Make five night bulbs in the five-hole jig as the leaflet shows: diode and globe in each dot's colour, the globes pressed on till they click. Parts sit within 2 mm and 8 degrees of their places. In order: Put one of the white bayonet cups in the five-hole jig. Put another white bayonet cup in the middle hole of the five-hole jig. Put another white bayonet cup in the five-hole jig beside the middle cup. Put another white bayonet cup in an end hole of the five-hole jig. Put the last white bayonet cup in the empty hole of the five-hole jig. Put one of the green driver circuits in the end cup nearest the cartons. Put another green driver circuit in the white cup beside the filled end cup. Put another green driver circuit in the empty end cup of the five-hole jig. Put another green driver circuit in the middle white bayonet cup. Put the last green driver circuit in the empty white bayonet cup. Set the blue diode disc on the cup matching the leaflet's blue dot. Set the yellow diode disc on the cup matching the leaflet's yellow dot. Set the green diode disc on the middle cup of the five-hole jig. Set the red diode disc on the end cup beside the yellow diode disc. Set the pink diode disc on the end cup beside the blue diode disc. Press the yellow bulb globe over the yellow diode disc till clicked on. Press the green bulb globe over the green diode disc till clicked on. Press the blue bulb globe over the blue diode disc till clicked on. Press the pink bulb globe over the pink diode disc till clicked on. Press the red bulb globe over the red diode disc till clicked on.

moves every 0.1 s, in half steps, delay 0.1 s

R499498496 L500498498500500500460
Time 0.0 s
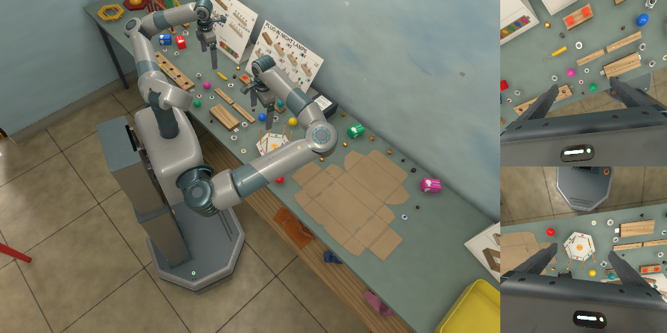C559 R516770475500600500457500590128e560715404 L454779574500600500543500410128e375742576

L506510501500500500460
L516530507500500500460
L529554513500500500460
L540576519500500500460e520496508
L549594523502500500488e526494509
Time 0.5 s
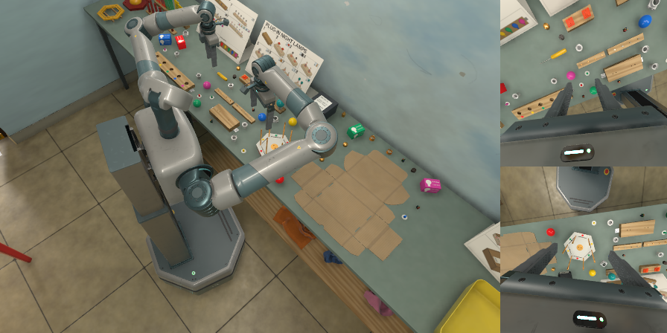C559 R516770475500600500457500590128e560715404 L458785576500600500543500410046e376742577

L554604526e535496512
L556608528e539496513
L554608528e545500514
L554606526e554502514
L552602525
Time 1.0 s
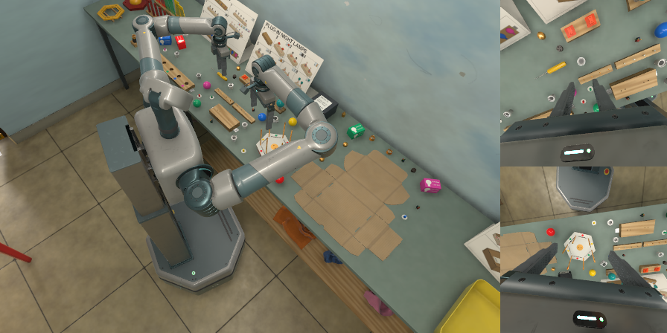C559 R516770475500600500457500590128e560715404 L469808583499600500543500410044e384740579

L545590520
L536574518
L524550510
L513526504
hold
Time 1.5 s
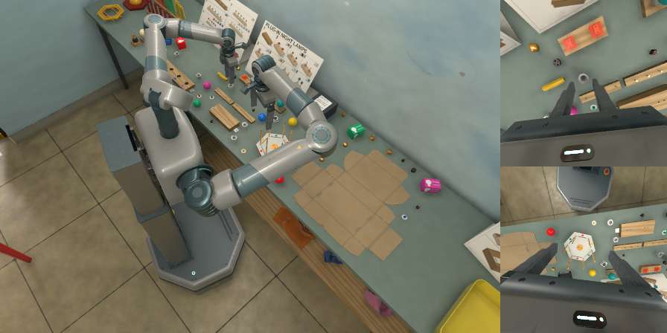C559 R516770475500600500457500590128e560715404 L478825587499600500543500410044e395741582

hold
hold
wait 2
L500494498
hold
L499494496
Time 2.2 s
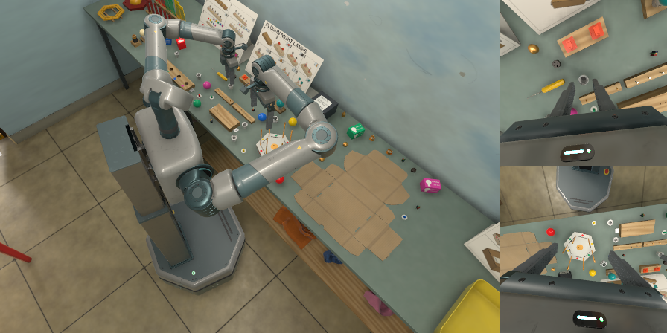C559 R516770475500600500457500590128e560715404 L478826587500600500543500410044e394741582

hold
hold
hold
L498524498
L500550498
L498558498
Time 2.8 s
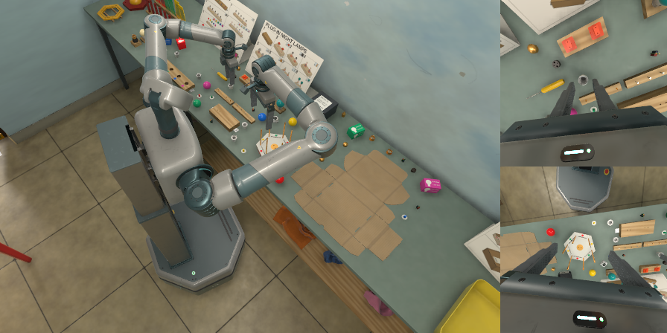C559 R516770475500600500457500590128e560715404 L478827587500600500543500410044e395741582

L500546498
L500528498e509514502
L500516498e502516502
hold
hold
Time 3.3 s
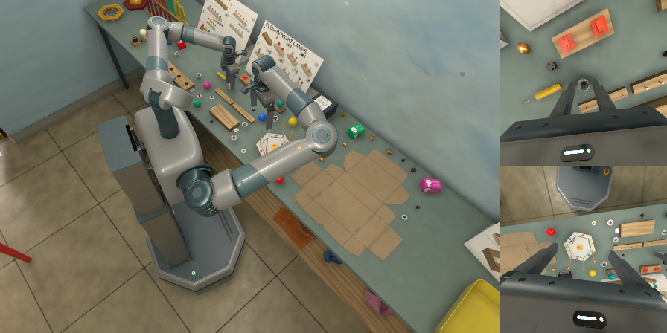C559 R516770475500600500457500590128e560715404 L478836587500600500543500410044e396744582

hold
hold
L499496496500500500460
L499496496500500500460
L500498498500500500468
L500498498
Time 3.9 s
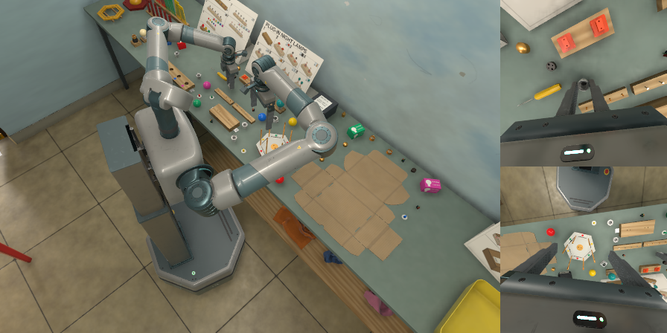C559 R516770475500600500457500590128e560715404 L478836587500600500543500410029e396745582

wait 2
L500496498
L500492498
L500484498
L497470496
L497454496
L497448496
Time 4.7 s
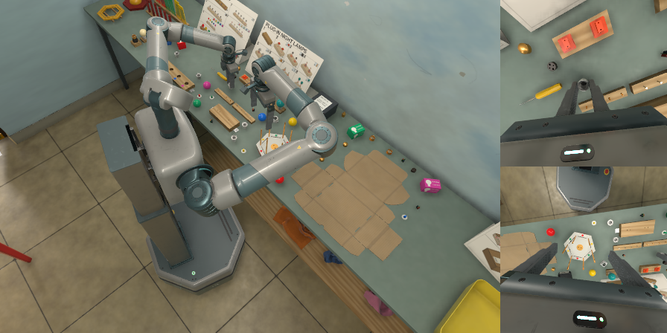C559 R516770475500600500457500590128e560715404 L478834587500600500543500410029e396744582

L500448498
L500464498
hold
hold
hold
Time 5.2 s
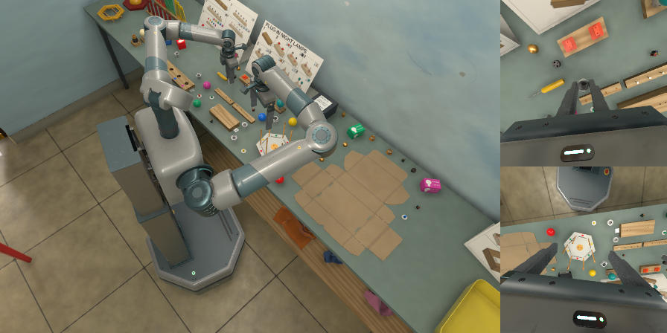C559 R516770475500600500457500590128e560715404 L478826587500600500543500410029e394743582

L488476502500502500500
L471458506500504500500
L436456514500508500500
L400470521500512500500
R498498498 L375484528500514500500
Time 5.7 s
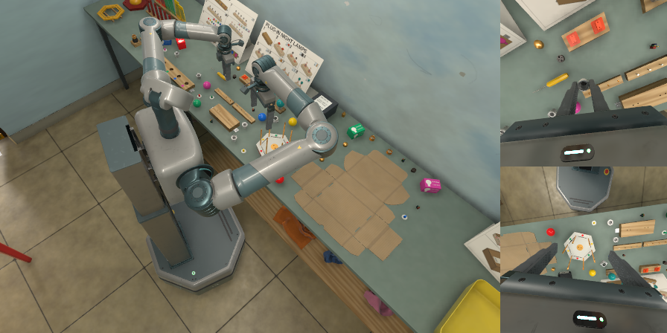C559 R516770475500600500457500590128e560715404 L471820589500600500540500408029e389744581

L366490532500516500500
L362494533500516502500
L362494535500516502500e394554447
L362498533500516502500
L362500533500516502500
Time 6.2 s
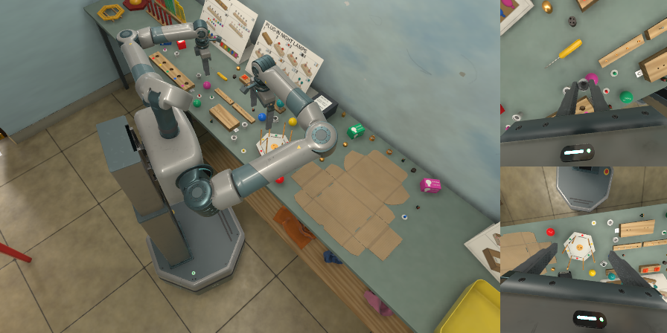C559 R516770475500600500457500590128e560715404 L443819596501600500529500404029e363753571

L360504533500518502500
L360506533500516502500e421538438
L366508532500516502500e431538440
L375512528500514502500
L406526522500512502500
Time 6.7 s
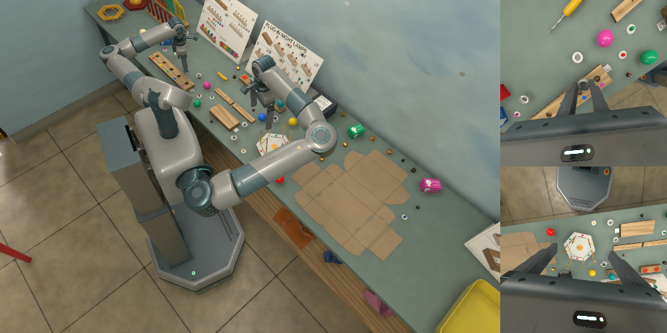C559 R516770475500600500457500590128e560715404 L413820603501600499517499401029e344764557

L439540512
L471534506
hold
L496502499502500500500
hold
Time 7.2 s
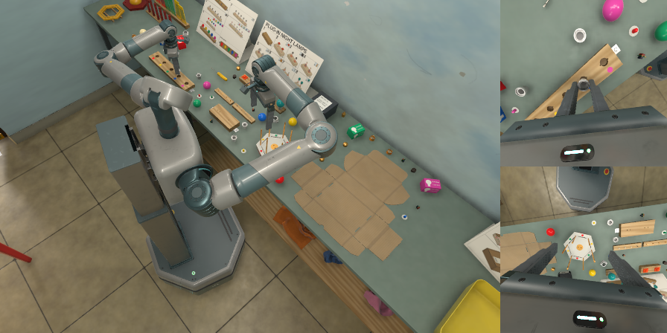C559 R516770475500600500457500590128e560715404 L403826605500600499513500401029e338766551

hold
hold
L502512498
L502526498e505506503
L502534498e502510500
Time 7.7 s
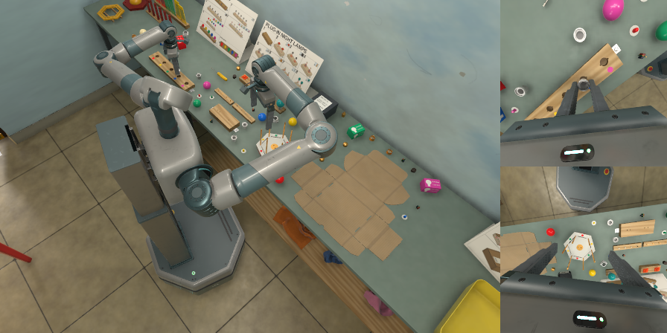C559 R516770475500600500457500590128e560715404 L403827605500600500513500401029e338766550

L500532498502496500500
L500520498500468500500
L500508498500436500500e502510500
L500502498500412500500e504512501
L500500498500402500500
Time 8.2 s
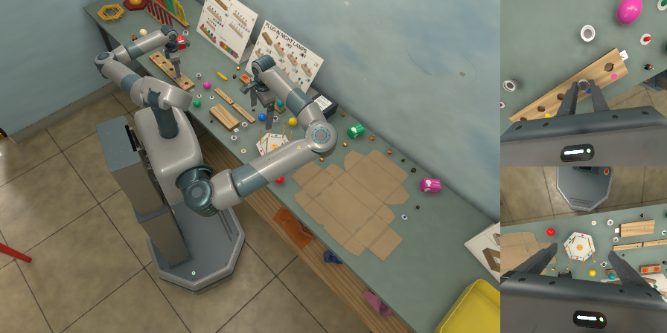C559 R516770475500600500457500590128e560715404 L403833605500600500534500406029e338768550

L500498498500398500500e504510501
L500498498500400500500
L500498498500396500500e504516499
L500500498500404500500
L498504498500442500500
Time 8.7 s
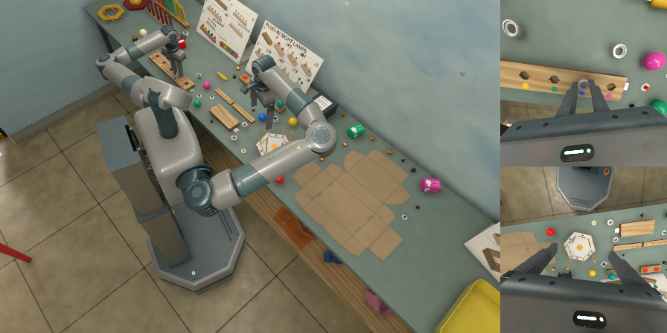C559 R516770475500600500457500590128e560715404 L403833605500600500588500453029e339770550

L498508498502480500500
L498508498502502500500
L498508498500504500500
hold
hold
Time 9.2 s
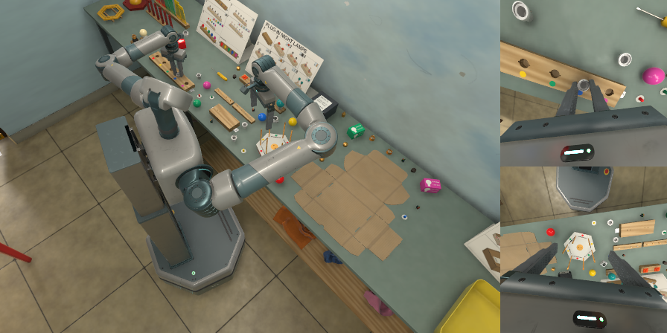C559 R516770475500600500457500590128e560715404 L403833605500600500594500465029e338771550

hold
hold
L498502498500500500515
hold
hold
hold
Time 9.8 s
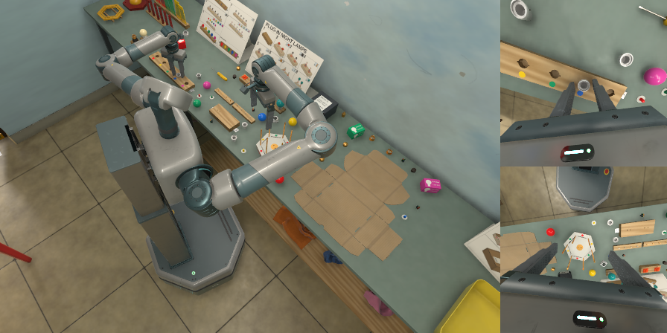C559 R516770475500600500457500590128e560715404 L403834605500600500594500465044e339771550

hold
L499496496
hold
hold
L501472496
L508448490e505494507
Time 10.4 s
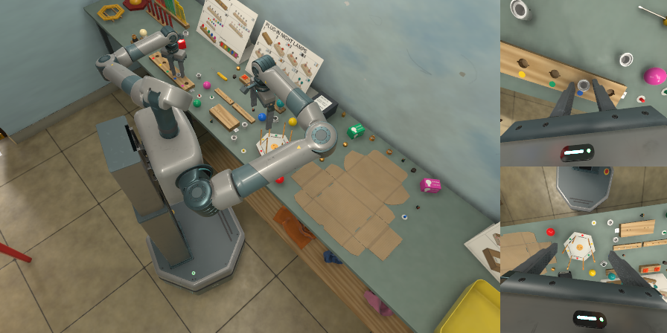C559 R516770475500600500457500590128e560715404 L403834605500600500594500465044e338771550

L532442467502506500500e511492512
L562452439500514500500e518494519
L589468412500520500500e526488528
L608480394500524500500e536480538
L616488384500526500500e548472548
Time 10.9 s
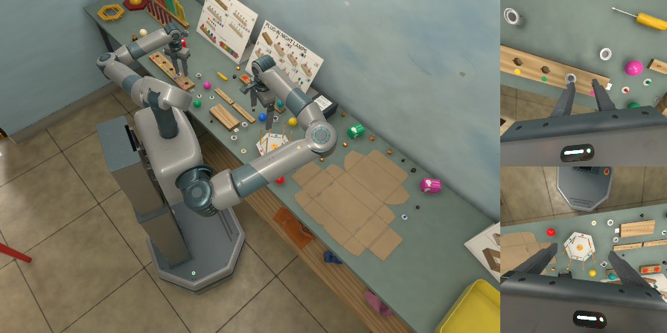C559 R516770475500600500457500590128e560715404 L412825597500600500591500460044e341770552

L619492379498526500500e564464559
L621492379498526498500e576456565
L621492379498526498500e591442572
L621494377498526498500e612432576
L621496377498526498500
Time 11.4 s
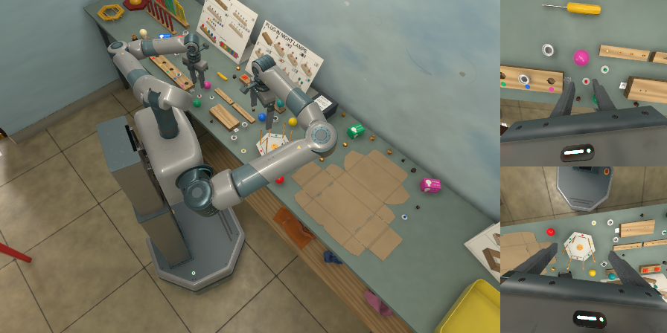C559 R516770475500600500457500590128e560715404 L441823571500600501581501441044e359758568

L621496377498526498500
L621498377498526498500
L623502377498526498500
L623504377498528498500
L623506377498528498500
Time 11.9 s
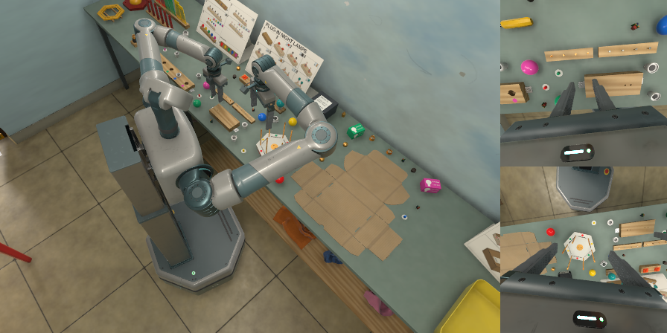C559 R516770475500600500457500590128e560715404 L467823546499600501568502427044e397739582

L621506377498526498500
L612508385498524498500
L600506397498522498500
L581506415496518499500
L563504435498514498500
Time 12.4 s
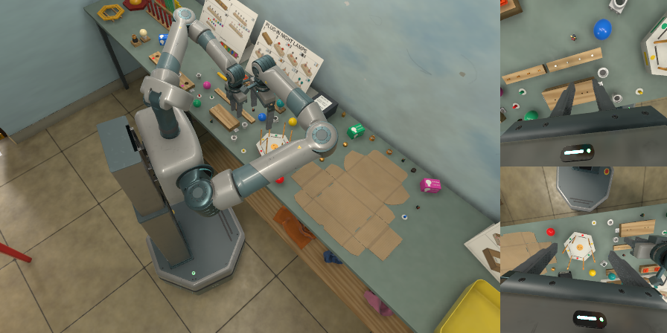C559 R516770475500600500457500590128e560715404 L489825525499600501555502416044e432732581

L539502458
hold
hold
hold
hold
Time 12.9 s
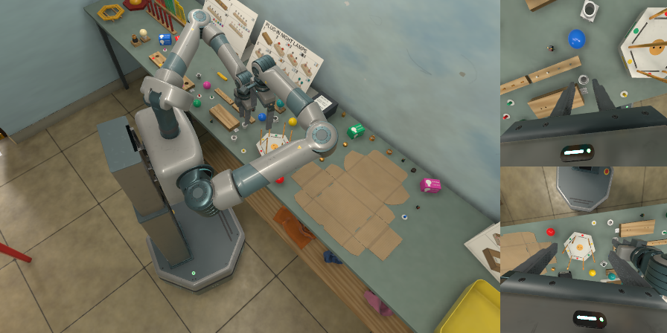C559 R516770475500600500457500590128e560715404 L498825517500600501550501413044e445732577

hold
L502502498500512500500
L500506498500522500500
L500510498500530500500
L500516498500530500500
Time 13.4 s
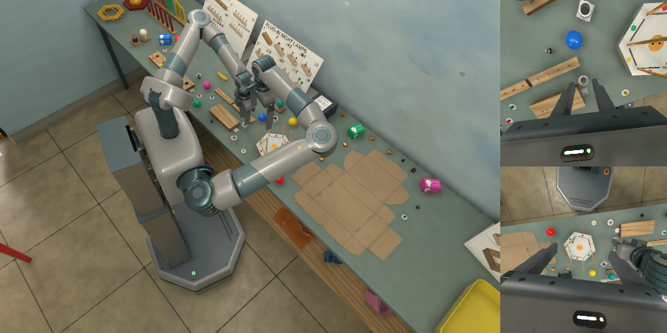C559 R516770475500600500457500590128e560715404 L498826517500600500543500410044e446732577

L500538498500522500500e510518500
L500558498e516528499
L500554498
L500534498
L500514498500500498500
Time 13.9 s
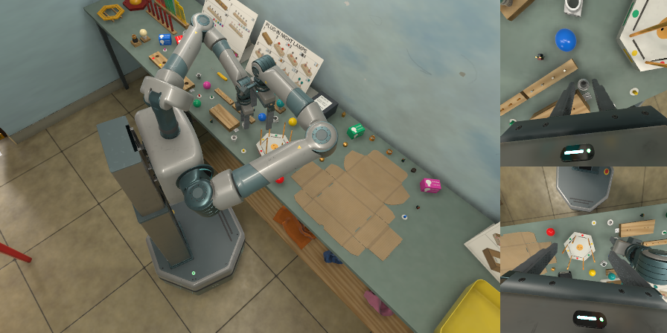C559 R516770475500600500457500590128e560715404 L498835517499600500532500405044e448736577

hold
hold
hold
L498498498500500500460
L498496498500500500460
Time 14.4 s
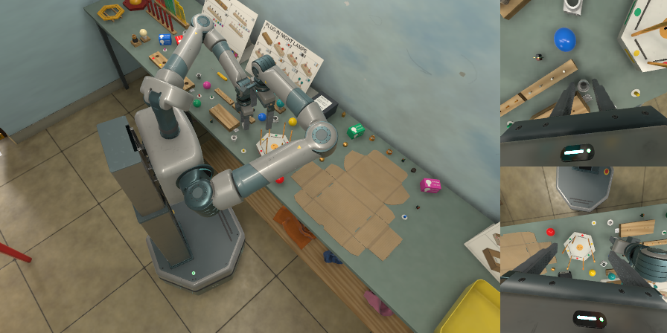C559 R516770475500600500457500590128e560715404 L498837517500600500532500405044e448738577

L497496496500500500460
L499496496500500500490
L500498498500500500490
L500498498500500500490
hold
L500494498
L500486498
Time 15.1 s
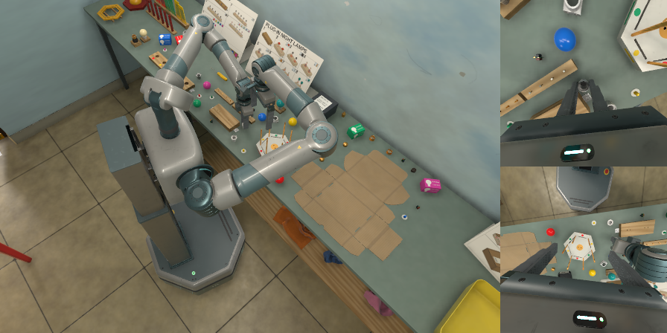C559 R516770475500600500457500590128e560715404 L498836517500600499532499405028e447738577

L500470498
L497456496
L497448496
L500450498
L500464498
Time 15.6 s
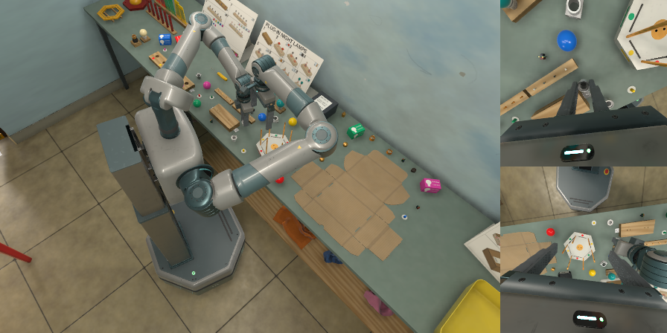C559 R516770475500600500457500590128e560715404 L498830517500600499532499405028e446734578

hold
hold
hold
L491478506
L477462519502502500500
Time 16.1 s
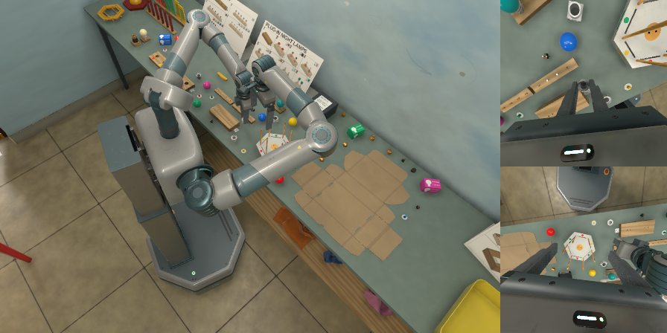C559 R516770475500600500457500590128e560715404 L498826517500600499532499405028e445732578

L451460544e418486520
L428474569500504500500e379500525
L411486586500504500500
L402492592500506502500
L400494595
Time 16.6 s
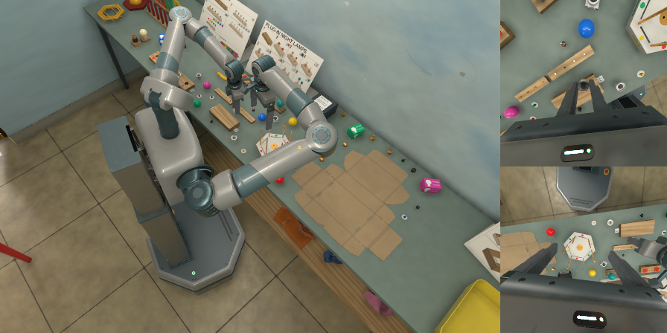C559 R516770475500600500457500590128e560715404 L485820529501600499529499404028e425731582

L398496595502506502500
L398496595
L399496597502506502500
L399494597
L399496597502506502500
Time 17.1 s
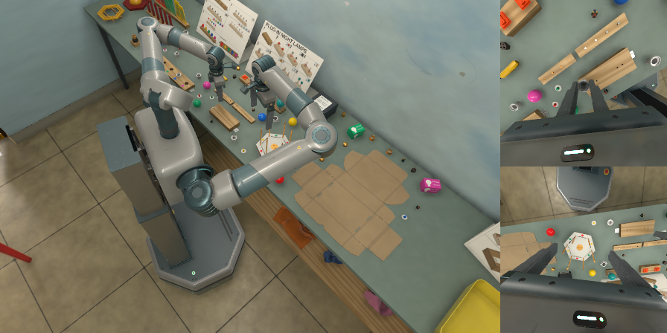C559 R516770475500600500457500590128e560715404 L464819550501600499525499403028e387743580

L399496597
L399496597502506502500e383564443
L399496597e399562442
L399498597502506502500e416558443
L399500599e429548447
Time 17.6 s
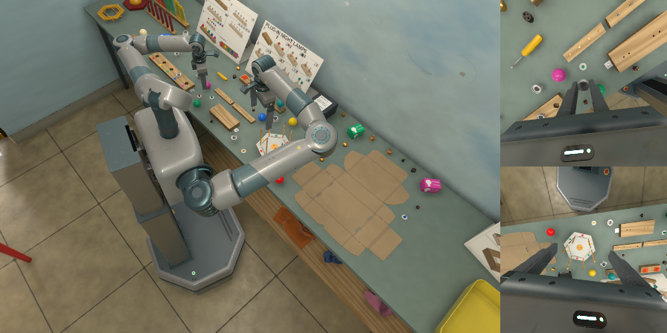C559 R516770475500600500457500590128e560715404 L442819570501600499522499402028e358757568

L399502599502504502500e440538451
L397502599502504502500e451526457
L397502597503506504500e454506462
L397502599502506502500e461494469
L399500599502506502500e469490475
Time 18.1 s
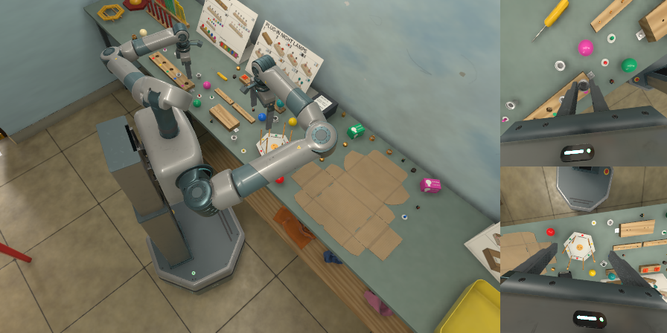C559 R516770475500600500457500590128e560715404 L420820591501600499518499402028e344766557

L399500599e478496482
L399500599504504501500e488500488
L402504596504504501500e493498493
L409508589502504502500e500498500
L432522568503504504500
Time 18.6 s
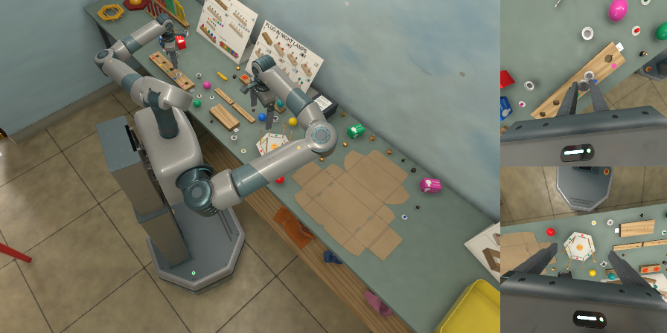C559 R516770475500600500457500590128e560715404 L399821612501600499514499401028e339765552

L454532546
L478528523
hold
L496502503502500500500
hold
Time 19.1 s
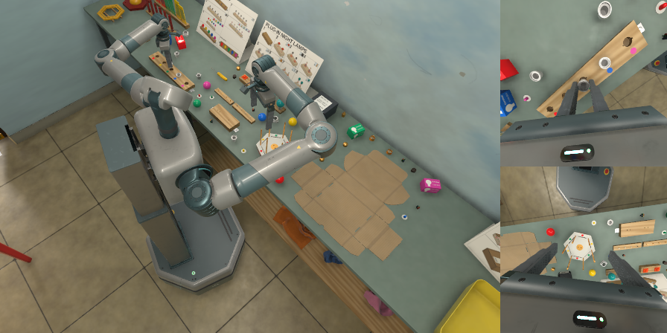C559 R516770475500600500457500590128e560715404 L391826619500600500513500401028e339765552

hold
hold
L502512498
L502526498
L500534498
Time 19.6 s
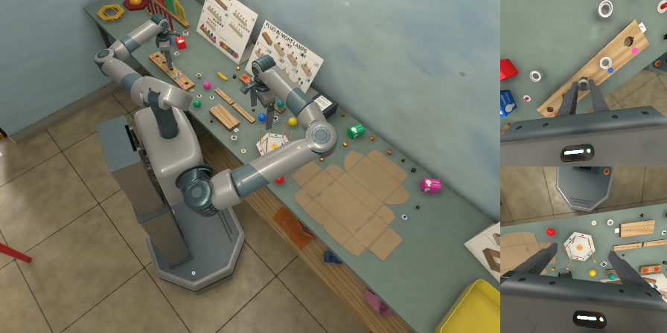C559 R516770475500600500457500590128e560715404 L391828619500600500513500401028e339765552

L500530498502496500500
L500518498502468500500e502510500
L500508498500436500500e504512501
L500504498500412498500e504512501
L498504498500402500500
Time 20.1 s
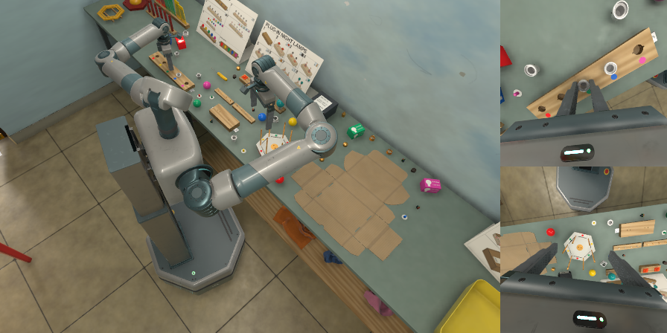C559 R516770475500600500457500590128e560715404 L391832619500600500535500406028e339766552

L498502498500400500500e504510501
L500498498500400500500
L500498498500396500490e504516499
L498498498500404500490
L500502498500440500490
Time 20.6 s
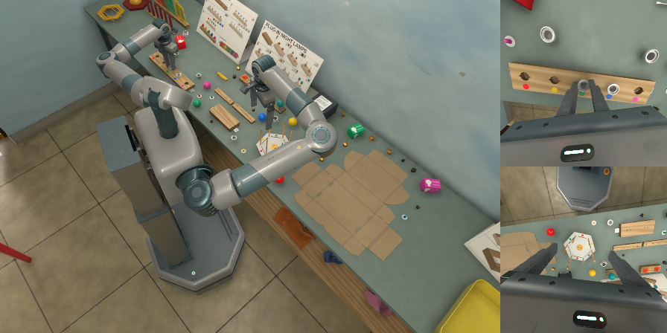C559 R516770475500600500457500590128e560715404 L391833620500600500588500453029e340768551

L500506498500480500490
L499508496500502500500
hold
L497506496
hold
